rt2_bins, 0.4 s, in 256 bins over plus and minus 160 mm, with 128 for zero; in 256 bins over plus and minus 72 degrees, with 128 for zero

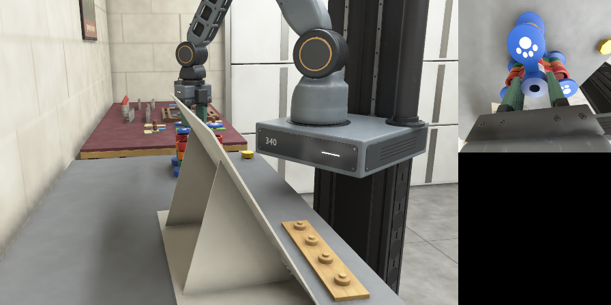R 191 -340 149, 0 0 -100, -100 2 0, 42. Base. Camera 924 614 360, -65 -72 -25, -74 68 -1

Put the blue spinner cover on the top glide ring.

0 128 128 111 128 128 128 110 128 128 128
